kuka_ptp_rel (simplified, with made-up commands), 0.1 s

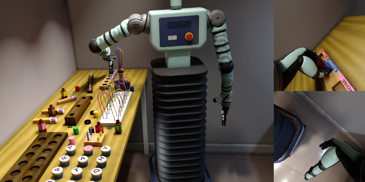R joints -12 13 0 46 34 -51 17, 55 -335 555, -67 24 -70, 64 -27 -72, 81, tips 13 -10 103, 18 89 104, 3 90 105. L joints 15 64 -32 84 76 -41 13, 460 436 878, 0 -1 -100, -98 18 0, 24, tips 13 -19 104, 17 -55 105, 3 -56 105. Torso joints 368. Base. Camera -1796 319 1588, 93 -3 -37, -6 -100 -6

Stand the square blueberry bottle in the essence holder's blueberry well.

L: PTP_REL {A1 -0.05, A2 0.11, A3 0.06, A4 0.26, A5 -0.10, A6 -0.11, A7 0.27}
L: GRIP(23.5)
L: SET_thumb({thumb_x 0.0, thumb_y 9.2, thumb_z 2.0})
L: SET_index({index_x 0.0, index_y -6.4, index_z 1.9})
L: SET_middle({middle_x 0.0, middle_y -4.0, middle_z 1.4})
